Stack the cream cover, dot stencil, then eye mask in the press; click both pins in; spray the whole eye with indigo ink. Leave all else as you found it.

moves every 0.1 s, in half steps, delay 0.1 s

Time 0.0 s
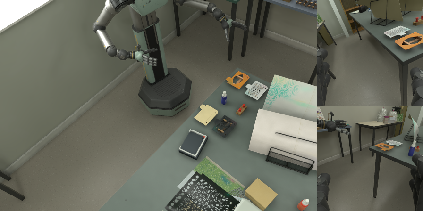C553 R447826604599517498500490401126t500425645i523574647m500574647r477574647e341800671 L598839649549526417415533459126t500576645i523426647m500426647r477426647e500816752

hold
Li500498499r500498499
Li500490495r500490495
Li500486493r500486493
Li500480489r500480489
Li500485491r500485491
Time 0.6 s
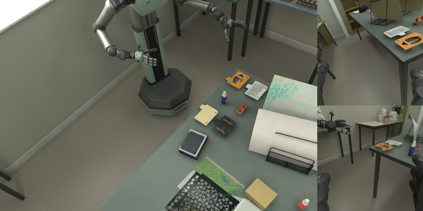C553 R447826604599517498500490401126t500425645i523574647m500574647r477574647e341800670 L598839649549526417415533459126t500576645i523416642m500426647r477416642e500816752

Li500487491r500487491
Li500490492r500490492
hold
hold
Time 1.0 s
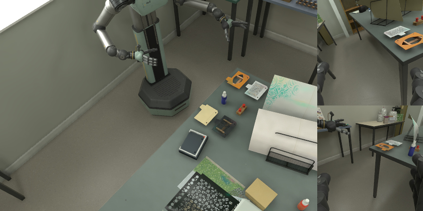C553 R447826604599517498500490401126t500425645i523574647m500574647r477574647e341800671 L598839649549526417415533459126t500576645i523400631m500426647r477400631e500816752

Ri500503499r500503499 Li500499499r500499499
Ri500511495r500511495
Ri500517491r500517491
Ri500519489r500519489
Ri500517489r500517489
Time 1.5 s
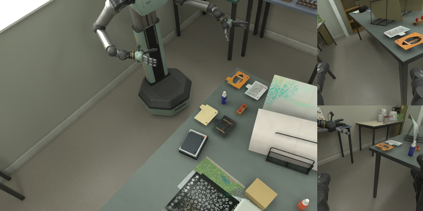C553 R447826604599517498500490401126t500425645i523582643m500574647r477582643e341799671 L598839649549526417415533459126t500576645i523398629m500426647r477398629e500816752

Ri500512491r500512491
Ri500509493r500509493
hold
hold
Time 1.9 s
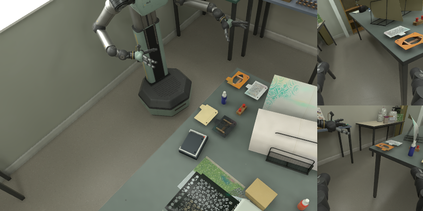C553 R447826604599517498500490401126t500424645i523601630m500574647r477601630e341799671 L598839649549526417415533459126t500576645i523398629m500426647r477398629e500816752

R503494484502508502500t500504500m500496500 L490490492500500502500t500496500m500504500
R511484459505520505500t500507500m500493500 L476478480500500508500t500493500m500508500
R515476442508530508500t500510500m500490500 L462468469501498513500t500490500m500510500
R518474436508534510500t500511500m500490500 L453460461503498515500t500489500m500510500
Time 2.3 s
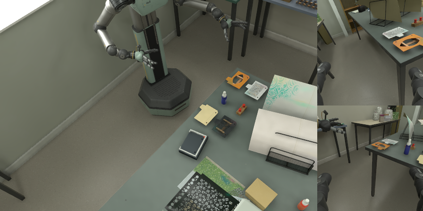C553 R448824598597520489490493401121t500429645i523603629m500568647r477603629e345802672 L594836646548528417413529459121t500571645i523398629m500432647r477398629e498817751

R519476434508534510500t500510500m500490500 L450456456503500515500t500491500m500510500
R519474433508534510500t500508500m500489500 L450456456503500515500t500492500m500511500
R519474433508534510500t500506499m500489499 L448456456502498517500t500494500m500511500
R519474434510534510500t500506499m500489499 L449454454502498517500t500494499m500511500
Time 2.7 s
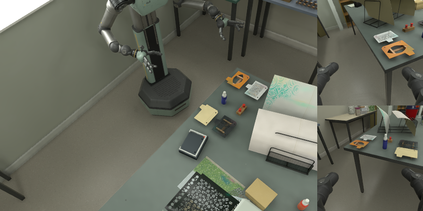C553 R452820584591527469468497405100t500439646i523603629m500557647r477603629e351806672 L584828638546534418411521459101t500561646i523398629m500443647r477398629e497818748

R519474434510534510500t500506500m500490499 L449454454502500517500t500494499m500511498
R519474433508534510500t500507500m500489495 L450454456502500517500t500493499m500511493
R521476433508534510500t500508500m500489490 L452456459502498517500t500492500m500511490
R521474433508534512500t500509499m500489486 L452456459501500515500t500491500m500511487
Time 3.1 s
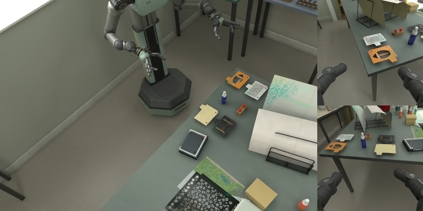C553 R456815569578537450446500416081t500445645i523603629m500544645r477603629e360814664 L573818628542541419410510458080t500554645i523398629m500457645r477398629e499820742

R518476438508532510500t500509497m500496493 L457462464501500513500t500491497m500505494
R516480448508530508500t500509493m500496493 L467470472502500511500t500491493m500504493
R509484467505520507500t500509491m500497497 L481482485501500506500t500491490m500502496
R505490489501508504500t500509488 Lt500491488m500502497
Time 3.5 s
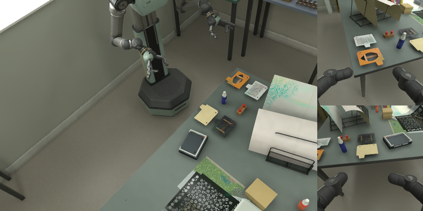C553 R460810554561546435427501432061t500455643i523603629m500534634r477603629e373820652 L564810620538547420410501457060t500544643i523398629m500467634r477398629e504822733

Rt500506492 Lt500494492
L497498503
Rt500501497 L498498502t500499497
Rt500502497 Lt500498497
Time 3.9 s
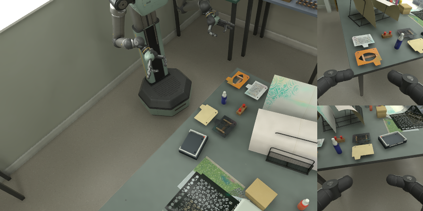C553 R460809553558547433425500434048t500465632i523603629m500531631r477603629e376821650 L563809620538547420410500457049t500535632i523398629m500469631r477398629e504822733

Rt500501501m500497499 Lt500499502m500504499
Rt500500501m500500499 Lt500500501m500501500 B504497498
R498498502t500500501m500498499 Lt500499501m500503500 B511492495
Rt500501498m500501500 Lt500499498m500498500 B518487492
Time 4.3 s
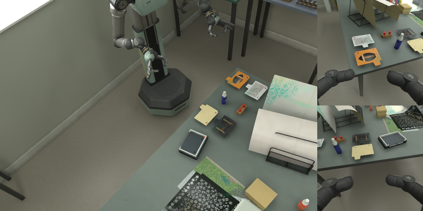C553 R460809552558547433424500435046t500466631i523603629m500530630r477603629e376821648 L563809618537547420409500458046t500534631i523398629m500470630r477398629e504822730

B525481489
Lm500498500 B531476486
B537473484
B542469481
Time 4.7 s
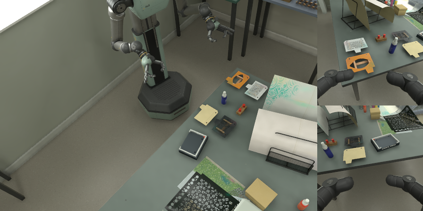C553 R454809539556547431422500437046t500467629i523603629m500530630r477603629e373821638 L559809602535547419408500461046t500533629i523398629m500469630r477398629e505822717

B545466479
B549463477
B552461477
B553459476
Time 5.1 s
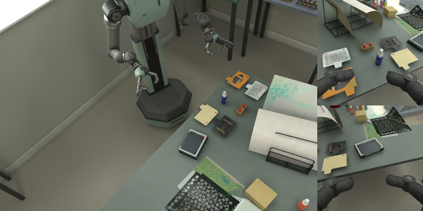C553 R442809513551547428419500442046t500467629i523603629m500530630r477603629e368821618 L551809570530547417406500466046t500533629i523398629m500469630r477398629e504822688

B555458475
B554458475
B553459475
B552460476
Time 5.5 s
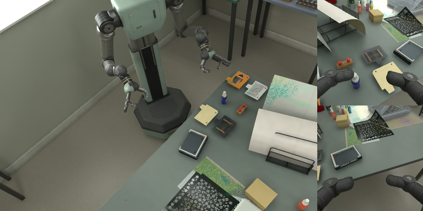C553 R426809482546547425414500448046t500467629i523603629m500530630r477603629e359821593 L538809531523547415404500474046t500533629i523398629m500469630r477398629e500822653

B550463477
B546465479
B542468481
B537472484
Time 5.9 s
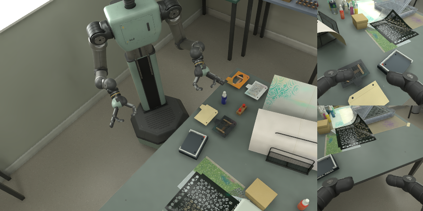C553 R408809456540547422411500454046t500467629i523603629m500530630r477603629e349821572 L524809497517547413402500481046t500533629i523398629m500469630r477398629e494822621

B531477486
B524482488
B518487491
B511492495
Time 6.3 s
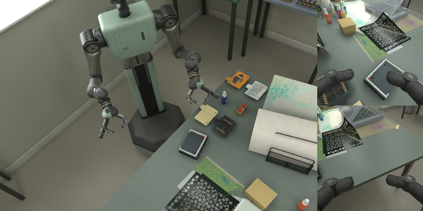C553 R394809439536547420409500459046t500467629i523603629m500530630r477603629e342821557 L512809474513547413401501485046t500533629i523398629m500469630r477398629e489822599

hold
hold
hold
hold
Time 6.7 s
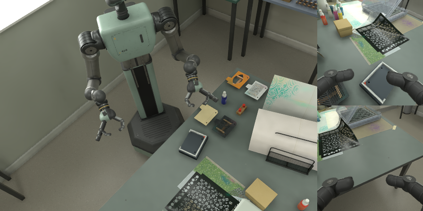C553 R393809438536547419409500459046t500467629i523603629m500530630r477603629e341821556 L511809472513547413401500486046t500533629i523398629m500469630r477398629e488822597

hold
hold
hold
hold
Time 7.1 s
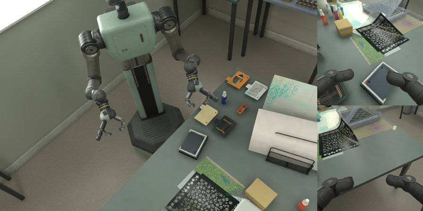C553 R393809438536547419409500459046t500467629i523603629m500530630r477603629e341821555 L511809472513547413401500486046t500533629i523398629m500469630r477398629e489822597

hold
L504522519509492504500
L508548537517486508500
L509562551521482509500
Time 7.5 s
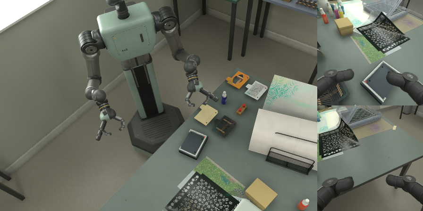C553 R393809438536547419409500459046t500467629i523603629m500530630r477603629e341821556 L512813474515551415402499482046t500533629i523398629m500469630r477398629e486822600

L513572560521482507500
L513576560515484505500
L515580563512486503500
L515578563512488501500e458476562
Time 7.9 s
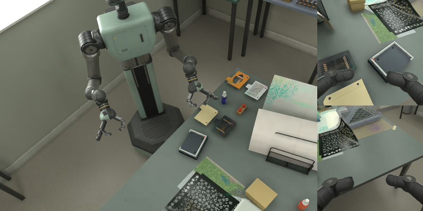C553 R393809438536547419409500459046t500467629i523603629m500530630r477603629e341821556 L515827485521562424404497471046t500533629i523398629m500469630r477398629e478820609

L515578561512488503500e466476552
L516576559515486505500e472484535
L514572556521484509500e480492516
L512560548526482514500
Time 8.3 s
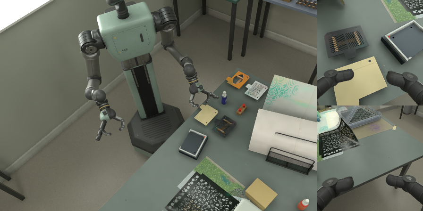C553 R393809438536547419409500459046t500467629i523603629m500530630r477603629e341821555 L518845499526570433408498462046t500533629i523398629m500469630r477398629e470815620

L510544537525482516500
L509534526527484516500
L508528520527484516500
L507522516527484518500
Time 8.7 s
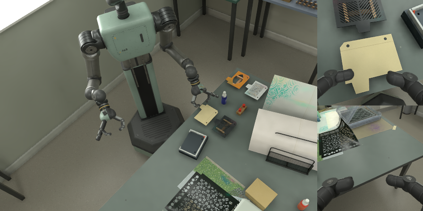C553 R393809438536547419409500459046t500467629i523603629m500530630r477603629e341821555 L520857507525584452414496450046t500533629i523398629m500469630r477398629e467817615

L505518515527484518500
L503516513527486518500
L508514512527486518500
L506514511527484518500
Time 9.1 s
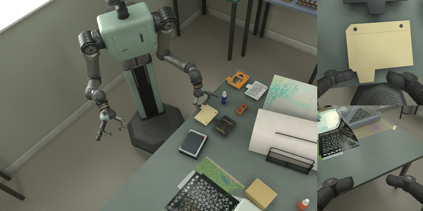C553 R393809438536547419409500459046t500467629i523603629m500530630r477603629e341821555 L521862511517595472420496439046t500533629i523398629m500469630r477398629e461821598

L507516514527484518500
L507516514527484518500
L506514511525486518500
L503508507516492512500
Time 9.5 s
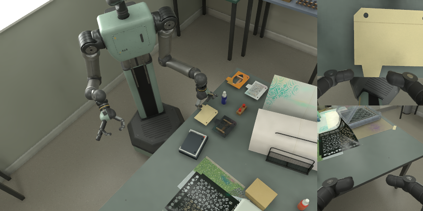C553 R393809438536547419409500459046t500467629i523603629m500530630r477603629e341821555 L522866514503600496430499429046t500533629i523398629m500469630r477398629e466824583

hold
hold
hold
hold
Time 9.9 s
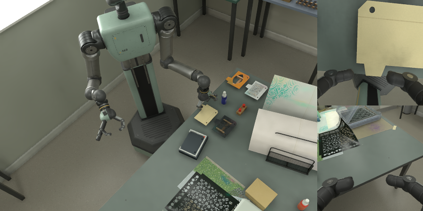C553 R393809438536547419409500459046t500467629i523603629m500530630r477603629e341821556 L522867514500600500431500427046t500533629i523398629m500469630r477398629e467824582

hold
L502498502
hold
hold
hold
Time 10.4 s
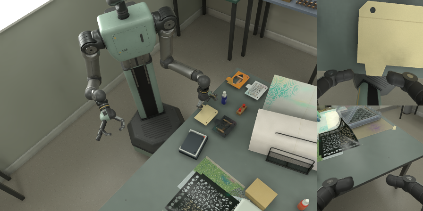C553 R393809438536547419409500459046t500467629i523603629m500530630r477603629e341821555 L522866515500600500431500428046t500533629i523398629m500469630r477398629e467824582

L487514505
L477528509500502498500
L481530510
L490524506498502500500
L496518501
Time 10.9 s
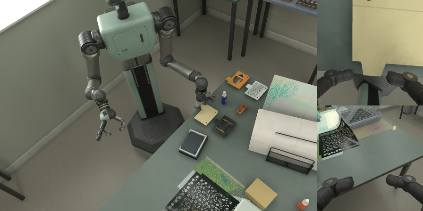C553 R393809438536547419409500459046t500467629i523603629m500530630r477603629e341821555 L519871516501600501430501428046t500533629i523398629m500469630r477398629e467824587

L498510500
L500504502
hold
hold
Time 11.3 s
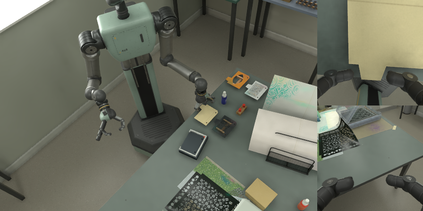C553 R393809438536547419409500459046t500467629i523603629m500530630r477603629e341821555 L518874516501600500430500428046t500533629i523398629m500469630r477398629e467824588

Lm500502500
Lt500496500m500505500
hold
Lm500505500
Lt500495500m500505500
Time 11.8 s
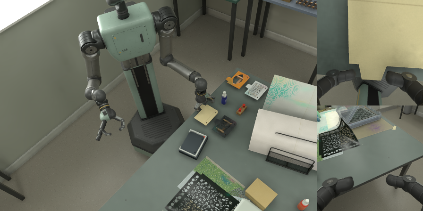C553 R393809438536547419409500459046t500467629i523603629m500530630r477603629e341821555 L518874516501600500430500428041t500531629i523398629m500473630r477398629e467824588

Lt500495500m500505500
Lm500505500
Lt500496500m500505501
Lm500505501
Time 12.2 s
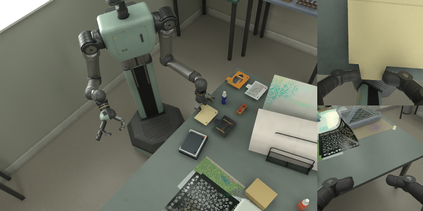C553 R393809438536547419409500459046t500467629i523603629m500530630r477603629e341821555 L518874516501600500430500428030t500526629i523398629m500479630r477398629e467824588

Lt500501500m500501500
Lt500501499i500502502m500501498r500502502
Li500503503m500501498r500503503
Lt500498499i500504503m500503499r500504503
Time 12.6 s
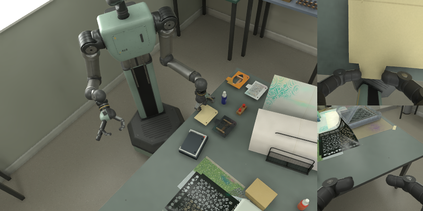C553 R393809438536547419409500459046t500467629i523603629m500530630r477603629e341821555 L518874516501600500430500428029t500526630i523398629m500480631r477398629e467824588

Li500502501r500502501
Li500501500r500501500
L502494502i500501501r500501501
L500466502500498500500e489500483
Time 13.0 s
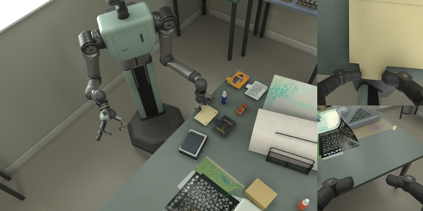C553 R393809438536547419409500459046t500467629i523603629m500530630r477603629e341821555 L518874516501600500430500428028t500526629i523401632m500480631r477401632e466824588

L499438496500496500500e488500471
L494438464500492500500e509502459
L488454432500490500500e532502448
L486474413502490500500
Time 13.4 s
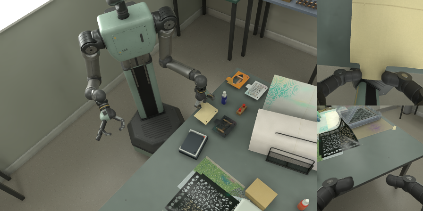C553 R393809438536547419409500459046t500467629i523603629m500530630r477603629e341821555 L518864513501600499433500426027t500526629i523402633m500481631r477402633e466824582

L485486402500492500500
L483494400500494500500
L483496400500494502500
L483498400498494502500
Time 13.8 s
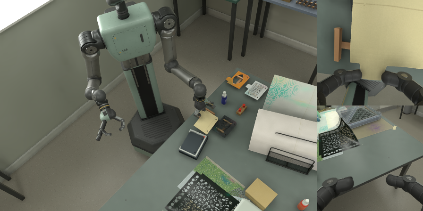C553 R393809438536547419409500459046t500467629i523603629m500530630r477603629e341821556 L514860492501600501437501422027t500526629i523402633m500481631r477402633e476823569

R500498502 L481498400498496500500
L481498400498496500500
L483498402498494500500
L483500402498492502500
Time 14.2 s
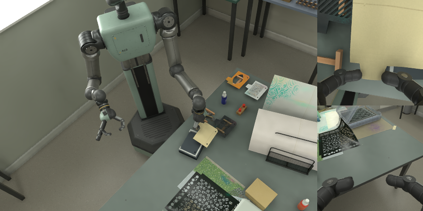C553 R393809438536547419409500459046t500467629i523603629m500530630r477603629e341821556 L510860466501600501441501419027t500526629i523403634m500481631r477403634e485817548

L484500404498492502500
L488504426498490500500
L490510451498488500500
L495508476
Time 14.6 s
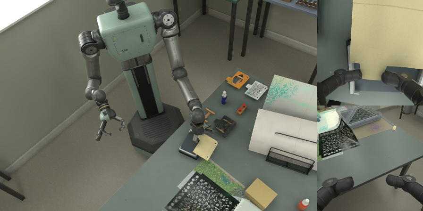C553 R393809437536547419409500459046t500467629i523603629m500530630r477603629e341821556 L507861449500600501446501416027t500526629i523403634m500481631r477403634e488810536

hold
hold
hold
L500498502
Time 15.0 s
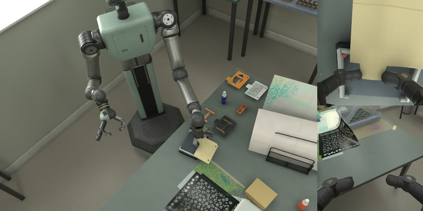C553 R393809438536547419409500459046t500467629i523603629m500530630r477603629e341821556 L506862445500600500448500414027t500526629i523403634m500481631r477403634e488809534

L487500513500498500500
L461502537498498500500
L441504555494498499500
L432504565492496498500
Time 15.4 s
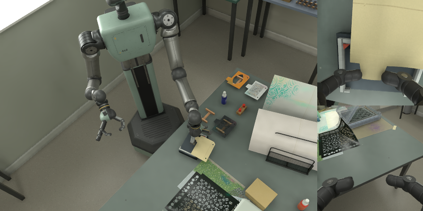C553 R393809437536547419409500459046t500467629i523603629m500530630r477603629e341821556 L499863452501600498450499414027t500526629i523403634m500481631r477403634e484814542

L435510562
L445520553498498502500
L464524535500498502500
L484526515501498504500
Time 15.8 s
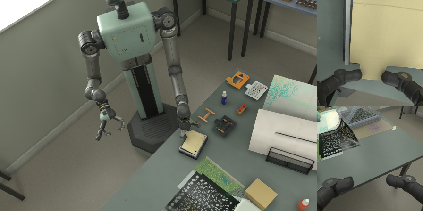C553 R393809438536547419409500459046t500467629i523603629m500530630r477603629e341821556 L487867463501600495451496413027t500526629i523403634m500481631r477403634e480820555

L500518502
L504510499502500502500
L504504501
L502506502501500496500
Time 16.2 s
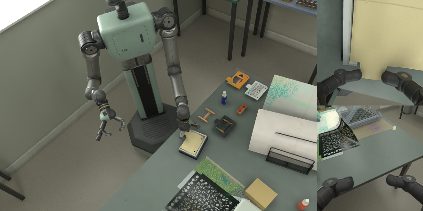C553 R393809438536547419409500459046t500467629i523603629m500530630r477603629e341821556 L487870463499600496452496412027t500526629i523403634m500481631r477403634e479820555

L502508502499500494500
L502508502497500495500
L502508502t500499500m500501499
Lt500499500m500501500
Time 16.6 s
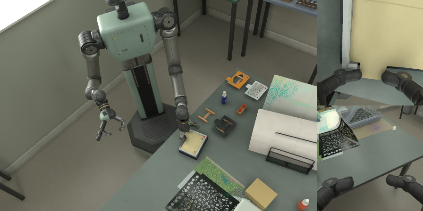C553 R393809438536547419409500459046t500467629i523603629m500530630r477603629e341821556 L487872463502600495452497412027t500526629i523403634m500481631r477403634e481820556

Lt500501500m500499500
hold
Lt500502500m500498500
L500498502t500502500m500498500
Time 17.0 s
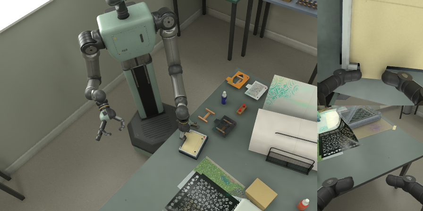C553 R393809438536547419409500459046t500467629i523603629m500530630r477603629e341821556 L487872463502600495452497412028t500526629i523403634m500480631r477403634e481820556

Lt500507501m500494500
Lt500508500i500497498m500491500r500497498
Lt500505500i500496497r500496497
Lt500501499i500496497r500496497
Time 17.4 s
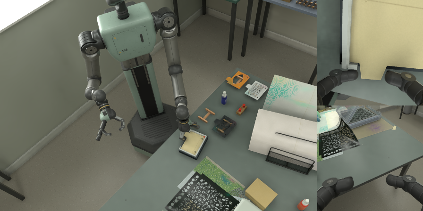C553 R393809438536547419409500459046t500467629i523603629m500530630r477603629e341821556 L487872463502600495452497412041t500532630i523401632m500474631r477401632e481820556

hold
Li500499499r500499499
Lt500499500i500499499r500499499
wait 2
R500502500502500500500 L498474508495506495500
R500508498502502500500 L497450514490512492500
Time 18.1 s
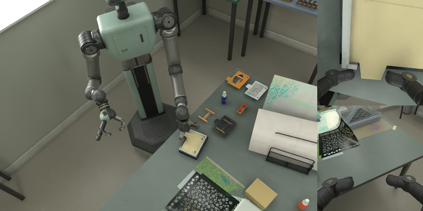C553 R393809438536547419409500459046t500467629i523603629m500530630r477603629e341821556 L487872463502600495452497412044t500531629i523398630m500470631r477398630e481820556

R500510498504504501500 L507446516485516486500
R500512498 L519454516479522483500
R501514494504504501500 L526458514477524483500
R501516494506504501500 L524460513477524483500
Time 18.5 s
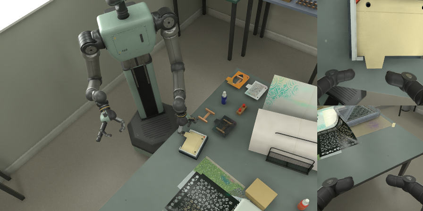C553 R393812436534549420408501461046t500467629i523603629m500530630r477603629e342821555 L489861465510598483441492420043t500531629i523398629m500470631r477398629e486822564

R499518494506504501500 L524462511477524483500
R498520491508504502500 L526462512477526483500
R500518492508504502500 L526464512478526481500
R500518492506504501500 L526464512478524481500
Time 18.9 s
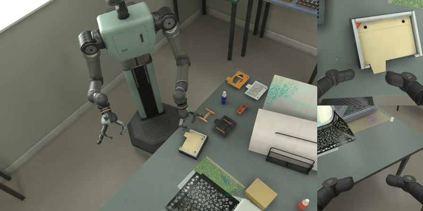C553 R393816434531553422407502464046t500467629i523603629m500530630r477603629e345822554 L494853468518591463426488434043t500531629i523398629m500470631r477398629e496822575

R501518494506504499500 L526466512477524483500
R499516496506504499500 L526464512477524483500e578470546
R497512495504504501500 L526464512477524483500e595454543
R499510494504504501500 L526464512477526483500e602440541
